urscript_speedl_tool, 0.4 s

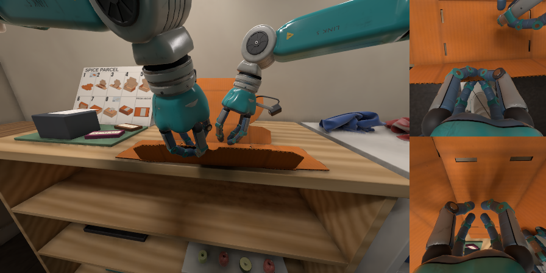R 58 125 348, -29 96 4, -77 -21 -61, 20, tips 0 -17 123, 17 0 123, 0 16 123, -16 0 123. L -21 111 243, 16 90 40, 78 -36 51, 2, tips 0 8 122, 9 0 122, 0 -7 121, -7 0 122. Base. Camera 162, 0 33 94, 100 0 0

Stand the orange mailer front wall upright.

speedl(in_tool([-0.001, -0.001, 0.001, 0.00, 0.00, 0.00]), a=5) # right
rq_move(215) # right
set_thumb([0.000, 0.000, 0.000]) # right
set_index([0.000, 0.000, 0.000]) # right
set_middle([0.000, 0.000, 0.000]) # right
set_ring([0.000, 0.000, 0.000]) # right
speedl(in_tool([0.001, 0.001, 0.001, 0.00, 0.00, 0.00]), a=5) # left
rq_move(255) # left
set_thumb([0.000, 0.000, 0.000]) # left
set_index([0.000, 0.000, 0.000]) # left
set_middle([0.000, 0.000, 0.000]) # left
set_ring([0.000, 0.000, 0.000]) # left
set_base([-0.011, 0.001, -0.030])
